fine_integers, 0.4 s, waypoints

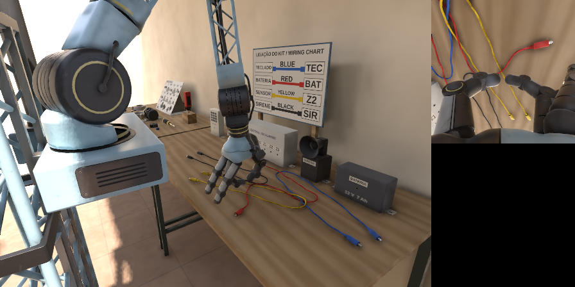R 463 52 60, 16 4 -99, -99 -3 -16, 8, tips 0 -17 158, 30 125 157, 0 14 160, -30 124 157. Camera 77 -540 451, 41 85 -34, 89 -45 -5
46271,5164,6024,-21606,20885,-1318,771,0,-1735,15777,3034,12469,15679,0,1366,15989,-3034,12425,15700

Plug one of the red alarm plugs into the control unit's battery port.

52512,13401,8026,-16125,23552,-1347,542,0,-1505,15825,3034,12472,15775,0,1344,16027,-3034,12496,15723
